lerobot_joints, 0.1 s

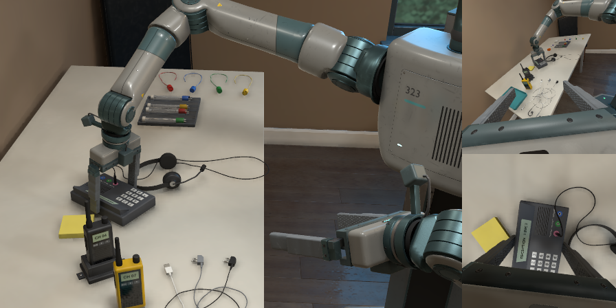R joints -49 108 20 96 -89 60 -78, 498 -641 28, 2 -14 -99, -99 -12 0, 120. L joints 64 27 -31 93 -71 87 -46, 615 42 341, -13 -88 -45, -97 21 -14, 128. Torso joints 648. Camera 1257 456 906, -64 -59 -50, -68 73 2
{"right_j1.pos": -48.7, "right_j2.pos": 108.2, "right_j3.pos": 19.8, "right_j4.pos": 96.3, "right_j5.pos": -89.4, "right_j6.pos": 60.3, "right_j7.pos": -77.7, "right_grip.pos": 94, "left_j1.pos": 64.3, "left_j2.pos": 27.1, "left_j3.pos": -31.1, "left_j4.pos": 92.7, "left_j5.pos": -70.8, "left_j6.pos": 87.1, "left_j7.pos": -46.4, "left_grip.pos": 100, "t1.pos": 647.9}

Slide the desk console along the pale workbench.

{"right_j1.pos": -48.1, "right_j2.pos": 109.7, "right_j3.pos": 19.5, "right_j4.pos": 104.0, "right_j5.pos": -92.4, "right_j6.pos": 60.3, "right_j7.pos": -69.1, "right_grip.pos": 78, "left_j1.pos": 64.3, "left_j2.pos": 27.2, "left_j3.pos": -31.1, "left_j4.pos": 92.8, "left_j5.pos": -70.8, "left_j6.pos": 87.1, "left_j7.pos": -46.4, "left_grip.pos": 100, "t1.pos": 648.0}
